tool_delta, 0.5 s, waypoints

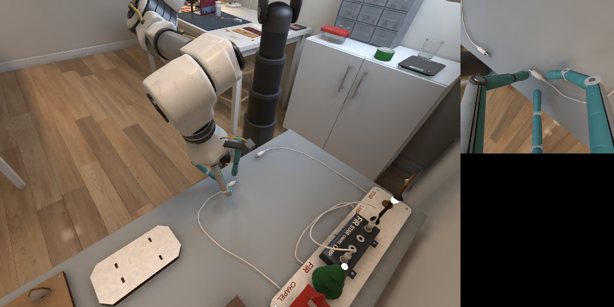R 13 433 355, 27 93 24, -69 36 -63, 34, tips 0 -23 200, 21 12 200, -20 12 200. Base. Camera 473, 3 70 72, 100 -5 0

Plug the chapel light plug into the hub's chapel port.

R500502508500500501489t500506500i495497500m505497500 B500500500
